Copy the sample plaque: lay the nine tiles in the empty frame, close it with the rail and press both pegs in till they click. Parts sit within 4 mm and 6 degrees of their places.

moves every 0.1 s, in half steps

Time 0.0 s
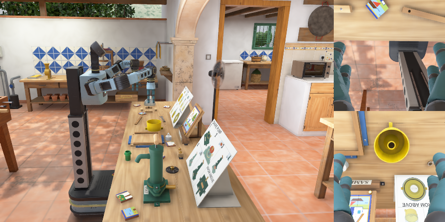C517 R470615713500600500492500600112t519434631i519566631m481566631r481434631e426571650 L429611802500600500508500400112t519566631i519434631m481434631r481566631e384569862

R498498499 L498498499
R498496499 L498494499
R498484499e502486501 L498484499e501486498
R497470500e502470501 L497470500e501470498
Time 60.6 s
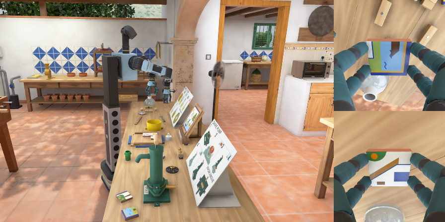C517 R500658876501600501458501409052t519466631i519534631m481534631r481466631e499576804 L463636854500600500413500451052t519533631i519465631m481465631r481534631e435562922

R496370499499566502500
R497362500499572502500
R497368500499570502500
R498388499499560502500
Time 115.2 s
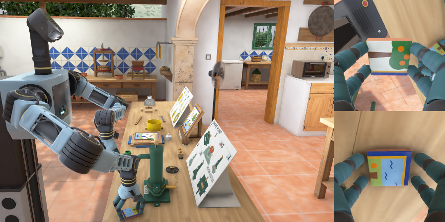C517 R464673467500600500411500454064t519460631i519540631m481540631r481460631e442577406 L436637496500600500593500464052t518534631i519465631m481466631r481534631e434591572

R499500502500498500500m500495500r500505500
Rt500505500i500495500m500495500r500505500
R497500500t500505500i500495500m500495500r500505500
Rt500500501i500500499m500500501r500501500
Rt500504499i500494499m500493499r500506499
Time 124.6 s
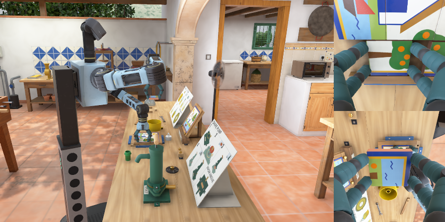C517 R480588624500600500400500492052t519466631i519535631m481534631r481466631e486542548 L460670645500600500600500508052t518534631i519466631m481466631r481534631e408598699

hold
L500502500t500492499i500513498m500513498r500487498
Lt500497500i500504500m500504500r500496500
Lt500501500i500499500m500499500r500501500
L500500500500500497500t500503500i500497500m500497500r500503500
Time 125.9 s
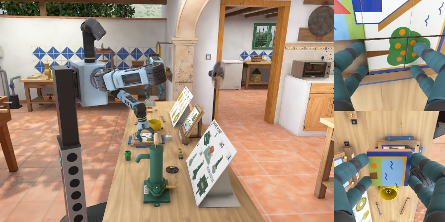C517 R480588624500600500400500492052t519466631i519535631m481534631r481466631e486542548 L467668645519598501598481508063t518539631i519460631m481460631r481539631e407597702

L510498501
Li500501500
Li500503500m500503500
hold
Li500504500m500504500
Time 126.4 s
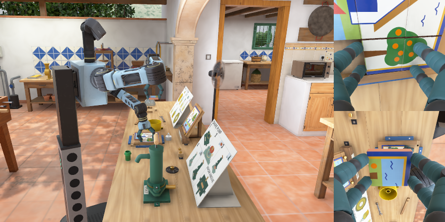C517 R480588624500600500400500492052t519466631i519535631m481534631r481466631e486542548 L468668646519598501598481508065t518539631i519458631m481458631r481539631e408597701

Li500505500m500505500
hold
Lt500502500i500504500m500504500r500502500
L494498500
L492496501
L490486499
L490470499
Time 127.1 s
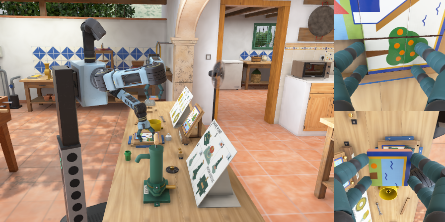C517 R480588624500600500400500492052t519466631i519535631m481534631r481466631e486542548 L467667646520598501598480508065t518541631i519460631m481460631r481541631e407597702

L492448503i500501500
L491432513i500498500m500499500
L488422542500502503500m500498500
R495502503 L480424575500504506500
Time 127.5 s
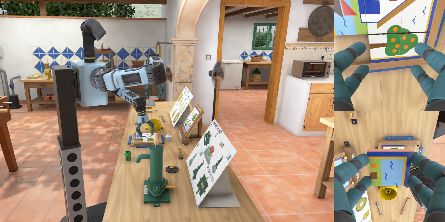C517 R480588624500600500400500492052t519466631i519535631m481534631r481466631e486542548 L466656648520598501598480508064t518541631i519460631m481461631r481541631e407593707

R484522510 L474446610499506507500m500498500
R469548521 L469470631499508507500i500499500
R453578531 L466488644501508508500
R442598537 L466498647501506508500
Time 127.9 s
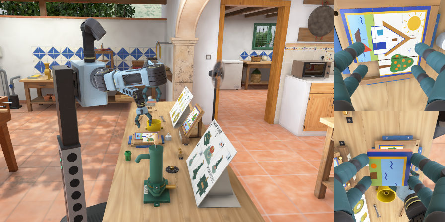C517 R476595627500600500400500492052t519466631i519535631m481534631r481466631e487545551 L460649669516599500599484503065t518541631i519459631m481459631r481541631e396587721

R434612541 L466500647501506508500
R429618542 L467500646501506508500
R428622544 L466500644501506508500
R428622544e505554578 L466498644502506507500
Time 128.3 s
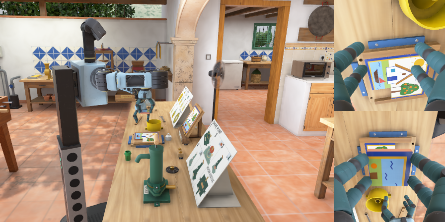C517 R464616634500600499400500492052t519466631i519535631m481534631r481466631e489553563 L454649696511599499599489499066t518541631i519459631m481459631r481541631e381581731

R429622542e498554582 L466498644500506506500
R431622541 L466500644500506506500
R436626538 L466500644502506507500
R443628533 L466500644502506507500
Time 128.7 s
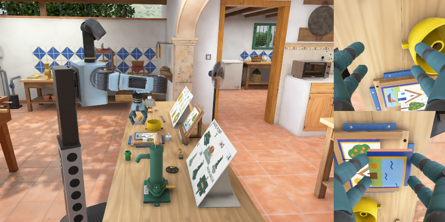C517 R452639642500600499400500492052t519466631i519535631m481534631r481466631e488564578 L448650722507600499600492495066t518541631i519459631m481459631r481541631e370575735

R456624523503498500500 L467498643502508507500
R471614515 L468498641502508507500
R485590505 L471498636502506507500
R494566500 L470496627503506505500
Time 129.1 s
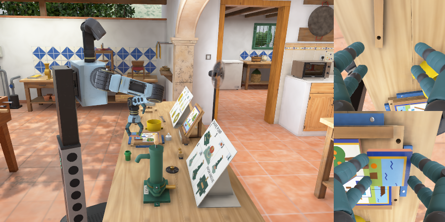C517 R446658646500600499400500492052t519466631i519535631m481534631r481466631e483576585 L442650745503600498600496491066t518541631i519459631m481459631r481541631e367573736

R497538497 L474496607
L479498582503504503500
L488498548503502503500
L494498519
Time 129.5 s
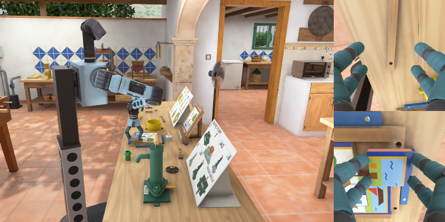C517 R445664646500600500400500491052t519466631i519535631m481534631r481466631e482579586 L437650764501600499599499489066t518541631i519459631m481459631r481541631e369573736

hold
hold
hold
hold
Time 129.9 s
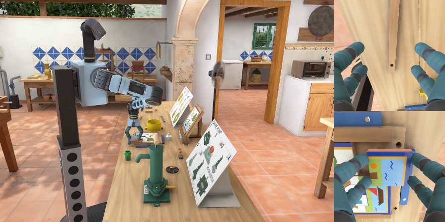C517 R445664646500600500400500491052t519466631i519535631m481534631r481466631e482579586 L437650765501600500599499488066t518541631i519459631m481459631r481541631e369573736

hold
R503500497 L501498493
hold
hold
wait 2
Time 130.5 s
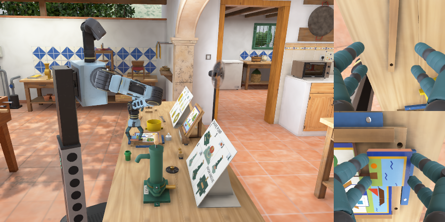C517 R446665646500600500400500491052t519466631i519535631m481534631r481466631e482579585 L437650764501600500599499488066t518541631i519459631m481459631r481541631e369573736

R498500496497500500500
R498500490493500499500
R498502487490500499500
R499504489489500498500
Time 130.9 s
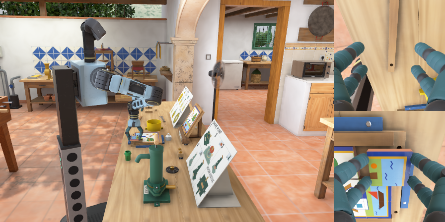C517 R446665644500600496400500491052t519466631i519535631m481534631r481466631e482579586 L437650765501600500599499488066t518541631i519459631m481459631r481541631e369573736

R500506494487500500500
R500508497490500499500
R498510499493500499500
R499508502496500499500
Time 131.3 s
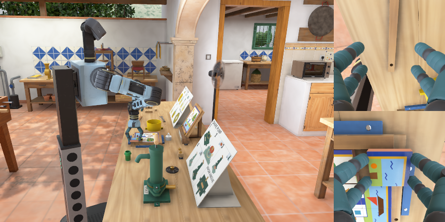C517 R446667644501599490400500491052t519466631i519535631m481534631r481466631e481580589 L437650765501600500599499488066t518541631i519459631m481459631r481541631e369573736

R498506506
R499504507503500500500
R500506500507500501500
R500510494513500500500e507498485
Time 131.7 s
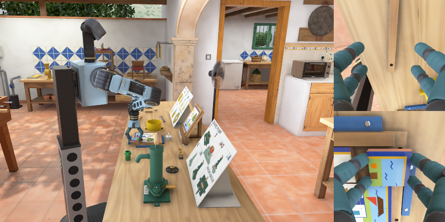C517 R446668645501600491400500491052t519466631i519535631m481534631r481466631e480580590 L437650765501600500599499488066t518541631i519459631m481459631r481541631e369573736

R499512492514500502500
R498512493514500502500
R500508494510500501500
hold
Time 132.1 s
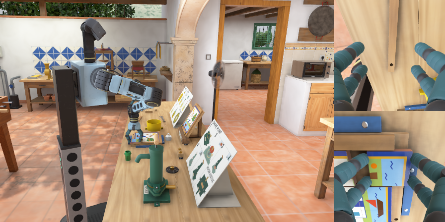C517 R446670645500600499400500491052t519466631i519535631m481534631r481466631e481581587 L437650764501600500599499488066t518541631i519459631m481459631r481541631e369573736

hold
hold
Rt500507499i500490500m500490499r500510499 L501510498t500491500i500510500m500510500r500491500
R503500497t500501500i500498500m500498500r500502500 L504520498t500488500i500512500m500512500r500488500
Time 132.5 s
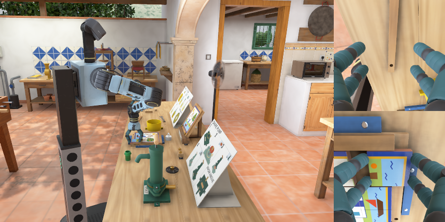C517 R446670645500600499400500491053t519466631i519535631m481535631r481466631e481581586 L438651765501600500599499488058t518537631i519463631m481463631r481538631e369573736

Rt500498500i500502500m500502500r500498500 L505528497t500488500i500512500m500512500r500488500
R501500498500500497500t500496500i500503500m500504500r500496500 L504530498t500489500i500512500m500512500r500488500
R500494497502500489500t500496500i500503500r500496500 L505530497500502500500t500497499i500505499m500505499r500495499
R500488497503500479500i500503500 L504530498t500496500i500504500m500504500r500496500
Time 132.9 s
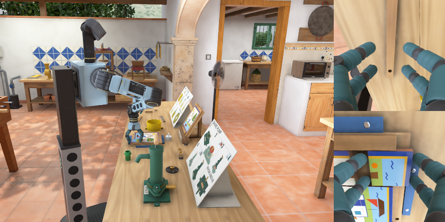C517 R446670644504600500400504491060t519462631i519538631m481538631r481462631e481580587 L439656765500600499599500488035t518526631i519474631m481474631r481526631e372576735

R507486498502500473500t500498500i500501500r500498500 L503530497t500497499i500504499m500504499r500496499
R517488499501500472500 L500530497t500492499i500510498m500510498r500490498
R526492501501500480500 L503530497t500498500i500503500m500503500r500497500
R530496499501500490500 L501530498502500501500t500495499i500508498m500508498r500492498
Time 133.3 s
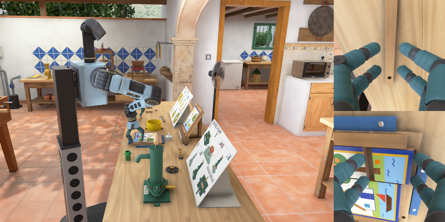C517 R450668645518598501402518492062t519461631i519539631m481539631r481461631e481579590 L439662765500600499599500488024t518521630i519480630m481480630r481520630e375578733

R527498499 L503528497t500503501i500496501m500496501r500503501
R521500497 L500528497
R513500498 L498530496t500503501
L498530496
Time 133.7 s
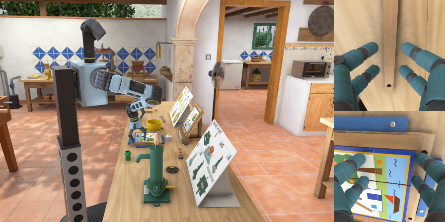C517 R453668645519598501402519491064t519461631i519541631m481541631r481461631e482578589 L439668765500600499599500487029t518523631i519477631m481477631r481522631e378581732

L500530497
Ri500497500 L500526497
Rm500497500 L500518497
Ri500496500
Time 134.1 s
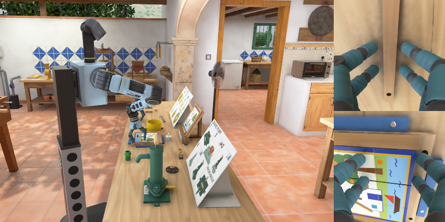C517 R453668645519598501402519491064t519461631i519542631m481542631r481461631e482578588 L439673765500600499599500488030t518523631i519477631m481477631r481523631e380583730

Rm500496500
Ri500495500
Rm500495500
R501500498t500498500i500496500m500497500r500498500 Lt500495500i500504500m500504500r500496500
R497498497
R493496496r500498500 Lt500495500i500504500m500504500r500496500
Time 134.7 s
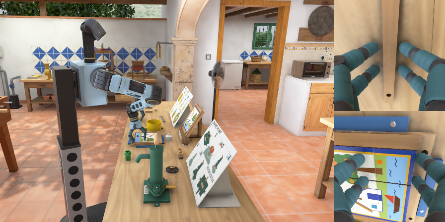C517 R453668645519598501402519491065t519460631i519541631m481541631r481460631e482578589 L439673765500600500599500487024t518519631i519479631m481479631r481520631e380584730

R491486498 Lt500495500i500504500m500504500r500496500
R491472498 Lt500495500i500504500m500504500r500496500
R497452497i500500499m500501500 Lt500495500i500504500m500504500r500496500
R505436494i500502500e516458490 Lt500497500i500504500m500504500r500496500
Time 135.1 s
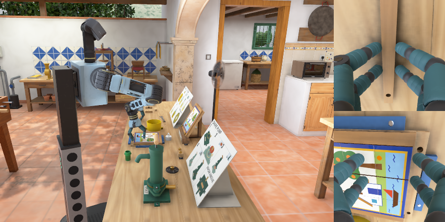C517 R452663645519598501402519492063t519459631i519538631m481539631r481459631e482576588 L439673765500600499599500487016t518515631i519483631m481483631r481516631e380584730

R530424484500500503500i500503500m500502500 Lt500500499i500499500m500499500r500496500
R559422471499500504500 Lt500498499i500501500m500501500r500499500
R589442458498500509500 L500490497t500494498i500507498m500507498r500494498
R611468448499500510500 L500478497t500490497i500515495m500515495r500489495
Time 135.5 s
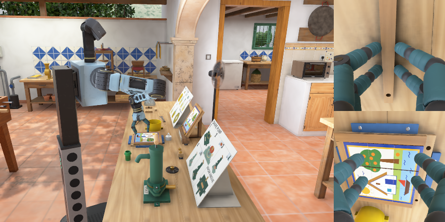C517 R461650641516599501402517491065t519459631i519541631m481541631r481459631e487567579 L439673765500600499599500487015t518514631i519483631m481483631r481515631e380583730

R623486442499502510500 L498454499t500488496i500518493m500518493r500485493
R626496439499502510500 L498430493m500516493
R629498439498502509500 L495402478500498494500
R627498441498502509500 L495390454498496490500t500490496e433444529
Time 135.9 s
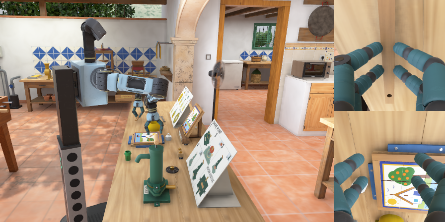C517 R484649632509600500401509492065t519459631i519541631m481541631r481459631e489563562 L440662764501600500599499488013t518512631i519484631m481485631r481514630e374578733

R627498441501502508500 L495410414498494487500
R625498441501500508500 L494442379496492486500
R620498443499500507500e497494479 L493472354496492486500
R612498446499500507500 L494488344496492486500
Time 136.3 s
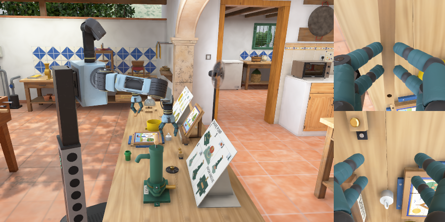C517 R506649622503600500400503492065t519459631i519541631m481541631r481459631e488562554 L439649745510600501599491492013t518512631i519484631m481485631r481514630e361571736

R595498457500500506500 L494498342495494485500
R573498467 L492500340495494485500
R541498480500502500500 L491500342495492485500
R518498489 L491500342497492485500
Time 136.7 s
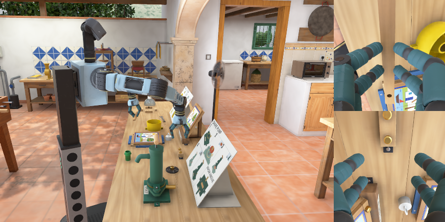C517 R521649616500600500400500493065t519459631i519541631m481541631r481459631e488562554 L439649718519598500598481496013t518512631i519484631m481485631r481514630e358572736

L491500342497492485500
R498500499 L492500343497494485500
L495500343497494485500e553550482
L494500344497492485500
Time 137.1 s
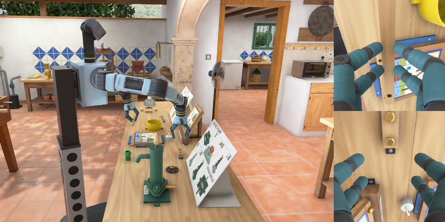C517 R521649615500600500400500493065t519459631i519541631m481541631r481459631e488562554 L439649693527596501596473501013t518512631i519484631m481485631r481514630e363580734

L492506346497492485500
L493518352500492484500
L494544379499494486500
L495568411499496489500
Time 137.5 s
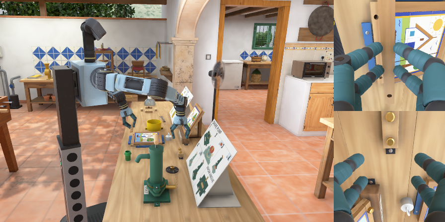C517 R521649615500600500400500493065t519459631i519541631m481541631r481459631e488562554 L439652664536593502593464506013t518512631i519484631m481485631r481514630e375594725

L495574448e523538464
L495564478e527510484
L497538495e523494498
Le513492503
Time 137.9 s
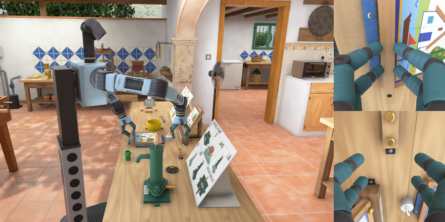C517 R521649615500600500400500493065t519459631i519541631m481541631r481459631e488562554 L439664657539592503592461507013t518512631i519484631m481485631r481514630e380598721

hold
L497500500500500500500
L497500500
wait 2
Li500518492r500486494
